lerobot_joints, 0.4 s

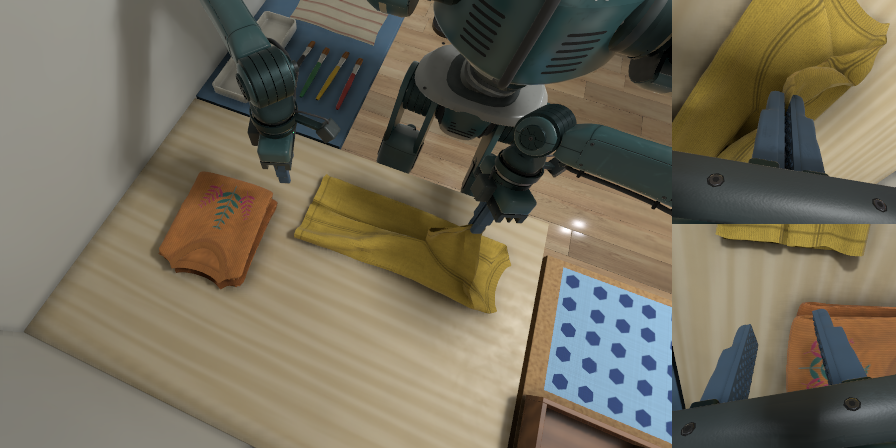R joints 102 74 -109 127 -92 83 -57, 348 -300 142, 0 0 -100, 94 34 0, 44. L joints 99 22 -115 137 -117 78 55, 306 68 105, 31 1 -95, 86 42 29, 3. Torso joints 398. Base. Camera 628 -90 684, -35 -13 -93, -39 92 1
{"right_j1.pos": 102.3, "right_j2.pos": 74.4, "right_j3.pos": -108.6, "right_j4.pos": 127.3, "right_j5.pos": -91.5, "right_j6.pos": 82.7, "right_j7.pos": -57.2, "right_grip.pos": 40, "left_j1.pos": 98.9, "left_j2.pos": 21.9, "left_j3.pos": -114.7, "left_j4.pos": 137.0, "left_j5.pos": -116.8, "left_j6.pos": 78.4, "left_j7.pos": 54.6, "left_grip.pos": 2, "t1.pos": 398.4, "forward.pos": 0.0, "left.pos": 0.0, "turn_left.pos": 0.0}

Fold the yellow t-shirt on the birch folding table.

{"right_j1.pos": 102.3, "right_j2.pos": 74.4, "right_j3.pos": -108.6, "right_j4.pos": 127.3, "right_j5.pos": -91.5, "right_j6.pos": 82.7, "right_j7.pos": -57.3, "right_grip.pos": 40, "left_j1.pos": 95.1, "left_j2.pos": 18.6, "left_j3.pos": -117.4, "left_j4.pos": 137.8, "left_j5.pos": -124.4, "left_j6.pos": 81.8, "left_j7.pos": 63.4, "left_grip.pos": 0, "t1.pos": 398.4, "forward.pos": -0.2, "left.pos": 0.1, "turn_left.pos": 0.0}
